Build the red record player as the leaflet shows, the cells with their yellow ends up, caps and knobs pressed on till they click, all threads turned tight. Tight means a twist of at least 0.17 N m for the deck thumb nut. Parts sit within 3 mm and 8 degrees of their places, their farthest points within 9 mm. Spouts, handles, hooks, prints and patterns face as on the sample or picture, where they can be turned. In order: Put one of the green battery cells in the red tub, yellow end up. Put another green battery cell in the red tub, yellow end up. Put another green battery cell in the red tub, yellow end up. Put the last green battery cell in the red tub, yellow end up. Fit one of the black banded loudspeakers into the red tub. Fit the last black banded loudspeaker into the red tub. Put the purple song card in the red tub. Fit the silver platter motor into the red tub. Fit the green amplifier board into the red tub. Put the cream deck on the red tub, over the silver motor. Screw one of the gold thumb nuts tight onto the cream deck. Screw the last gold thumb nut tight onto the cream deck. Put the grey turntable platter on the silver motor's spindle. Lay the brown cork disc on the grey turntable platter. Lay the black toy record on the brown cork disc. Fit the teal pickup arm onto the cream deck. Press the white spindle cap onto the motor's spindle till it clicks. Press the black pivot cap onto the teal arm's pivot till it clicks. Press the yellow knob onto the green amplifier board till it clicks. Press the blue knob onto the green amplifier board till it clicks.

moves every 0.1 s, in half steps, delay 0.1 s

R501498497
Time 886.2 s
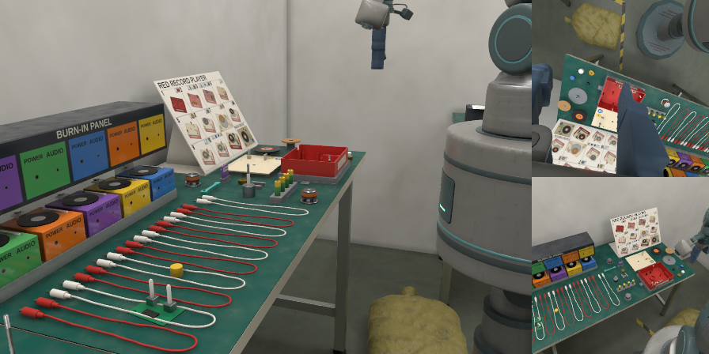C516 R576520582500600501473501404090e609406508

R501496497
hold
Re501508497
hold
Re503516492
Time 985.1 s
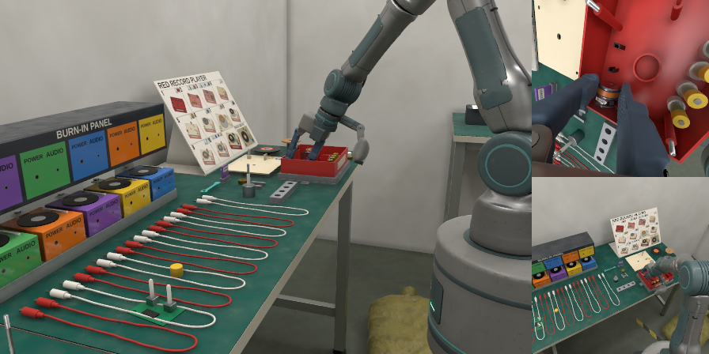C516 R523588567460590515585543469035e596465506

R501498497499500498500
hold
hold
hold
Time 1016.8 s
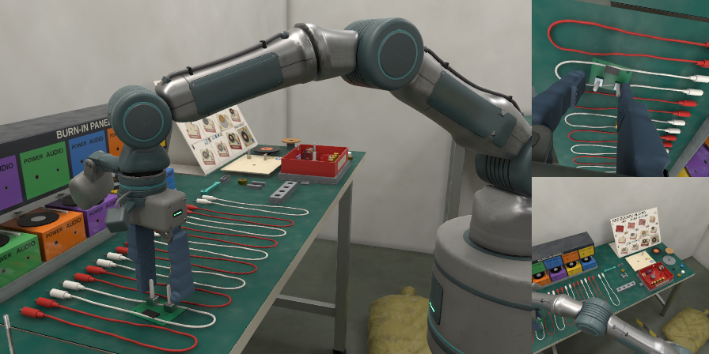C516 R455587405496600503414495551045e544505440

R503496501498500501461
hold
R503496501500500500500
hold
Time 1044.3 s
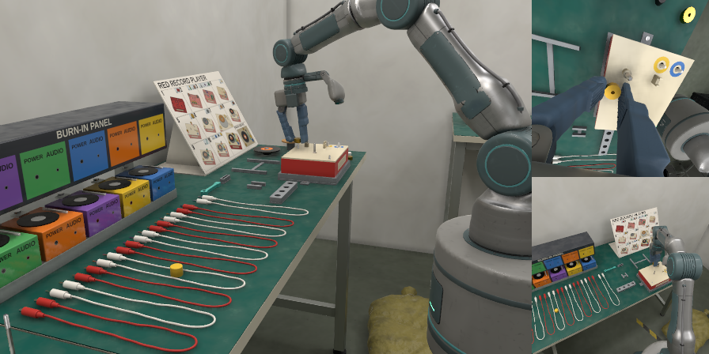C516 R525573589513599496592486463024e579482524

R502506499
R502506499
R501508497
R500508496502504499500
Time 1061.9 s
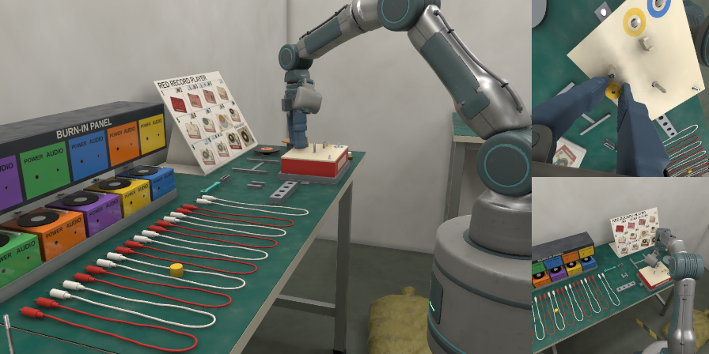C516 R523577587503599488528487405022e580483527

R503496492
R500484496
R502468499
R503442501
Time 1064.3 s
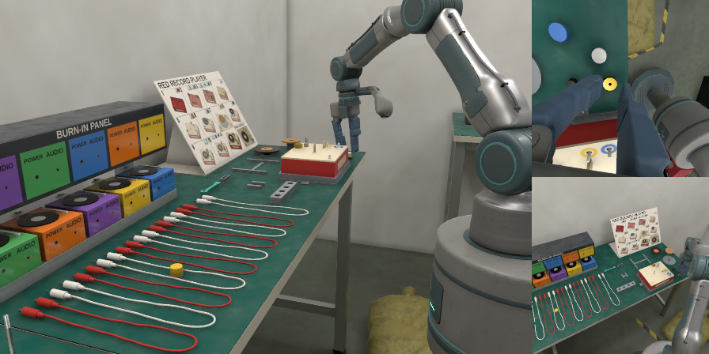C516 R568586613511599491576486436029e596485539

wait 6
R501502497500500500505
R501510497
R501522497
R501528497
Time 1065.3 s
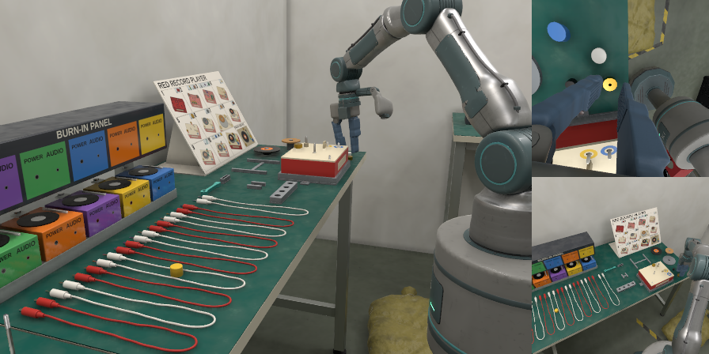C516 R568587613511599491576486436030e596485539

R499528498
R498520501
R498508501
hold
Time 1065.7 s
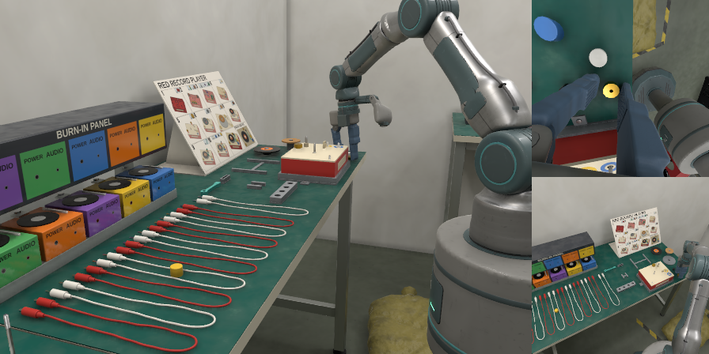C516 R567593613511599491576486436034e595487541

hold
R501498497500500500466
hold
hold
hold
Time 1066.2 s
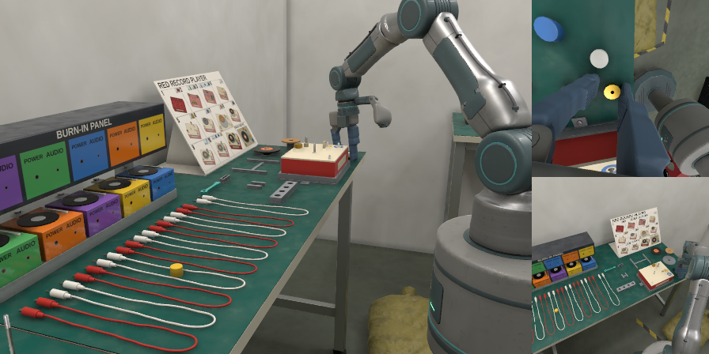C516 R567593613511599491576486436030e595487541

hold
hold
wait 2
R502482499
R501464497
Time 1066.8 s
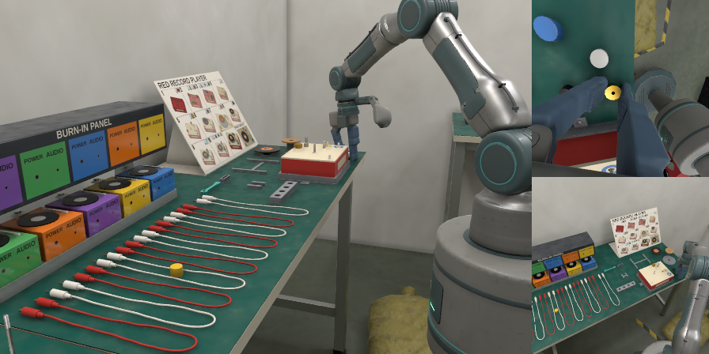C516 R567593613511599491576486436022e595487541

R498438490
R493420477
R480418450500498500500
R471432421500496500500
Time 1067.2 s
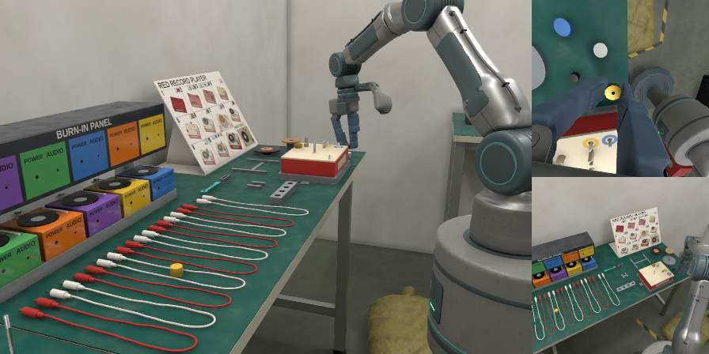C516 R566581611511599491576486436022e596483537

R463452401500496500500
R462466394500496500500
R459474391500494500500
R459476391
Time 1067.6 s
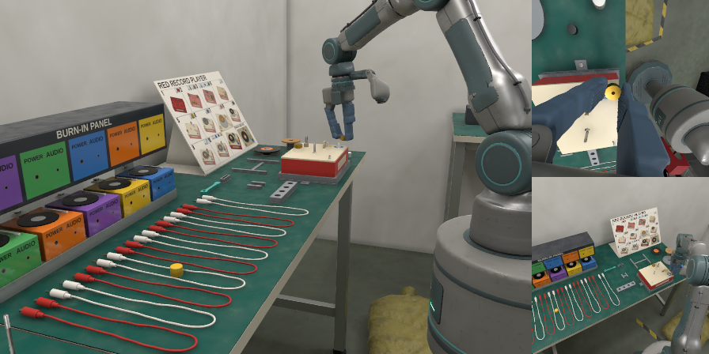C516 R558572591511599492578486439022e596473523

R459474391498496501500
R462476393498496501500
R464478400498496501500
R469482411500496500500
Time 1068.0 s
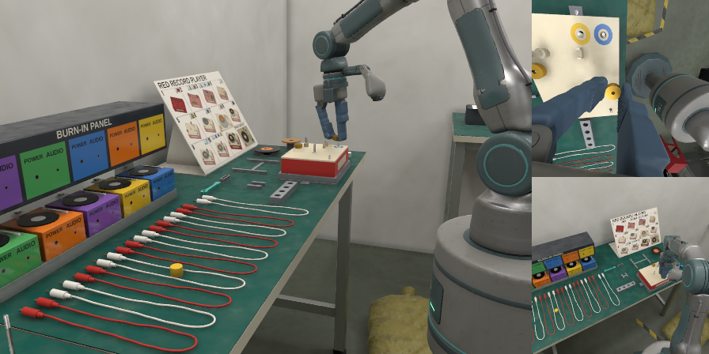C516 R550568570512599493580486441022e597466508

R475488432498496501500
R483494451
R491500471
R495502483
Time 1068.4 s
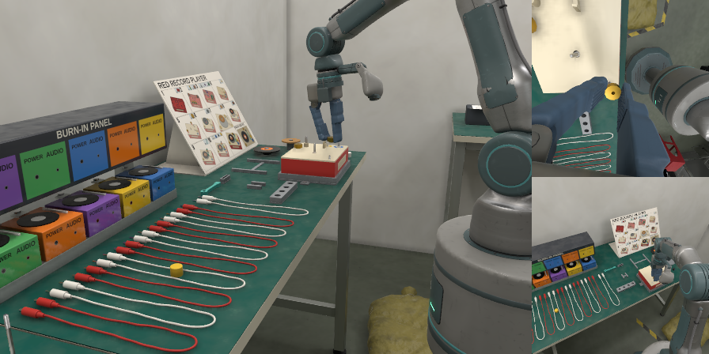C516 R545566557512599493581486443022e598463501

R499502492
hold
hold
hold
hold
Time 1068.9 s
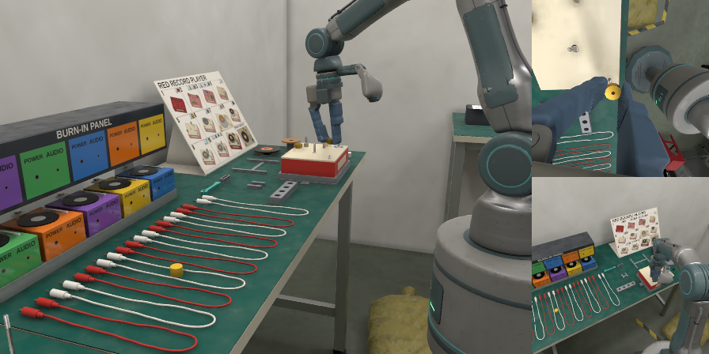C516 R544567556511599492581486443022e598463500

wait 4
R499512498
R497526499499500498500
R497532499
R499528498
R501518497
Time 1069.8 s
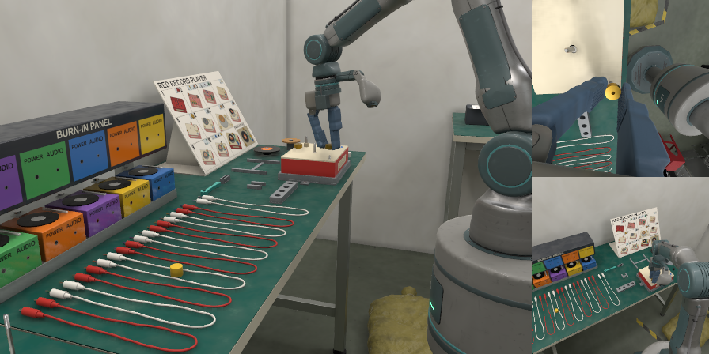C516 R544571556512599492581485443022e596464502

R501510497
R501506497
R502508499
R502508499
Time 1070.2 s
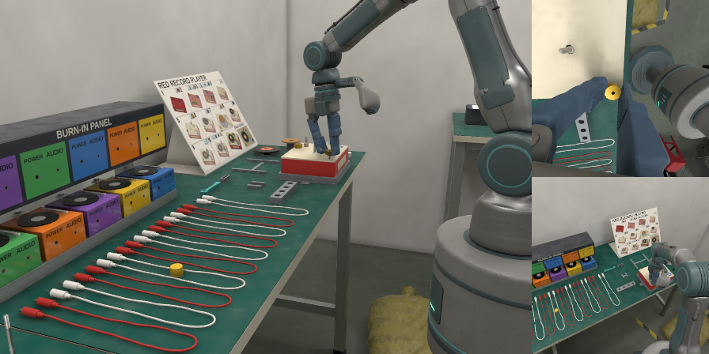C516 R544575556512599492581485443022e595465503

R501508497500504500500
R500504494500530500500
R497502493500560500500
R494502491500578500500
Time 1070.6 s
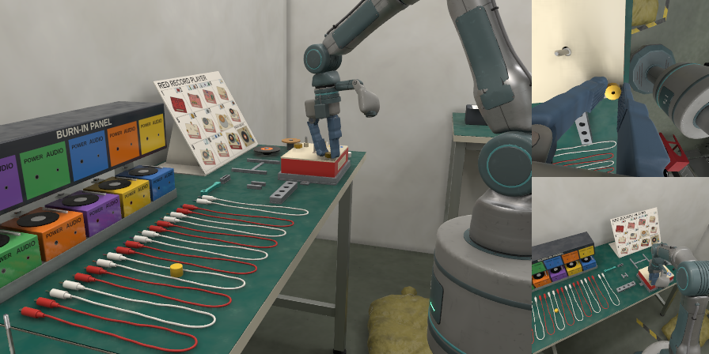C516 R544576556512599491576485437022e595465504

R494502491500578500500
R496502495500552500500
R499502496500522500500
hold
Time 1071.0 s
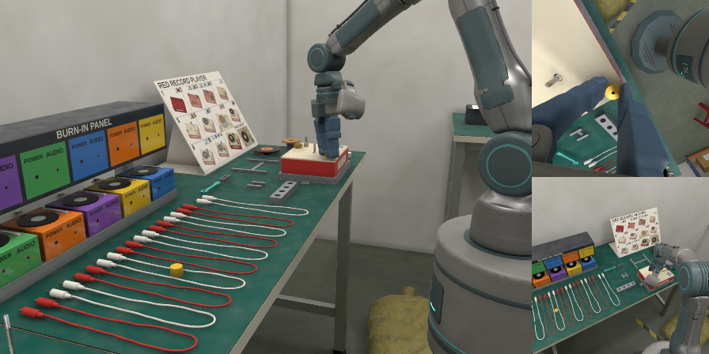C516 R542576555506599486539485409022e596465504

hold
hold
hold
hold
hold
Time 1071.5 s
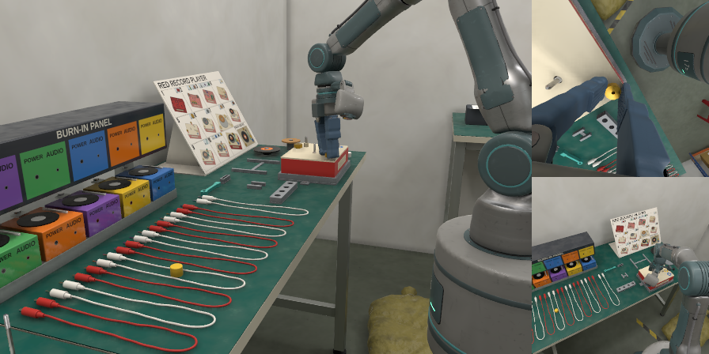C516 R542576555506599486537485408022e596465504

R500502496500500500510
R500502496500500500507
R500502496503500501500
R495502498
R478498494
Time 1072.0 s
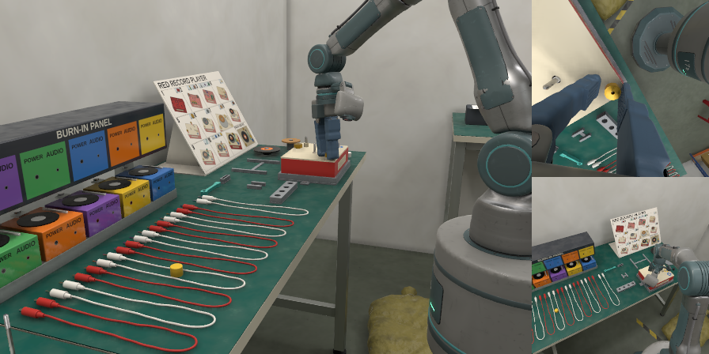C516 R542577555505599487537486408032e596465504

R462498485
R470498480
R497498482
R550496502
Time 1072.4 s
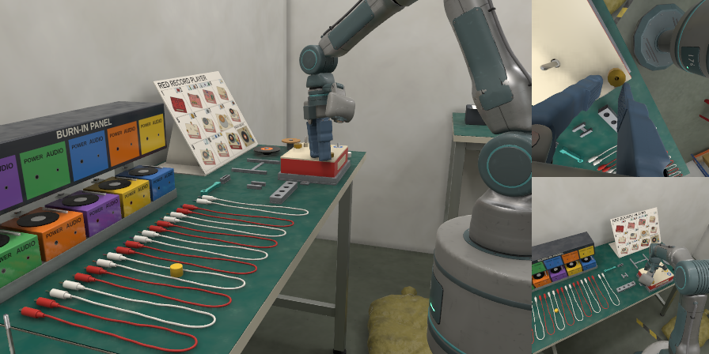C516 R537577552506599487537486408029e593466504

R581494524
R565496532
R519498520
R455500496
